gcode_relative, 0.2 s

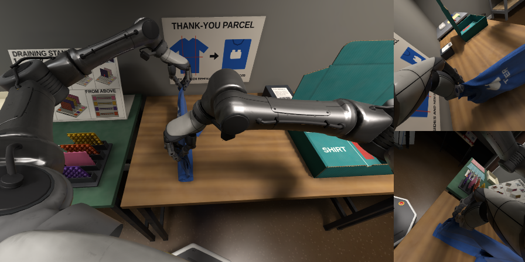R 373 177 950, 0 0 -100, -42 91 0, 0, tips 19 53 130, 29 61 136, 5 59 135, -11 55 131. L 670 323 967, 0 0 -100, -43 90 0, 0, tips 19 -50 131, 25 -64 137, 6 -61 135, -11 -54 131. Base. Head 22 48. Camera 129 32 1366, 62 25 -75, 37 -93 0

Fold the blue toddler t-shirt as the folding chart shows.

T1 G91 G1 X-2.6 Y5.2 Z0.1
T2 G91 G1 X-3.4 Y7.3 Z4.1
